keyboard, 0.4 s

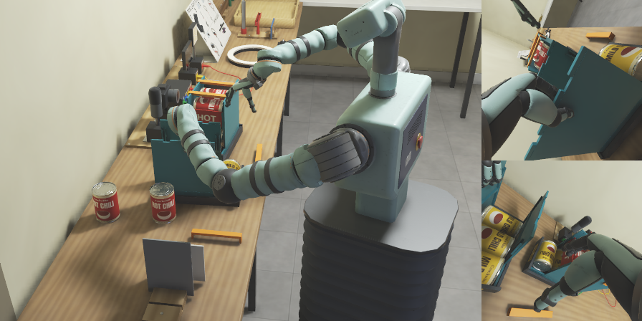R -7 905 1782, 0 100 0, -88 0 48, 81, tips 13 -10 103, 18 89 104, 3 90 105. L -178 968 1625, -23 96 13, -24 8 -97, 0, tips 14 -32 104, 17 -44 105, 3 -43 105. Base. Camera 1177, 0 53 85, 100 1 0

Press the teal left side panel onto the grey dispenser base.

L> d1 f7
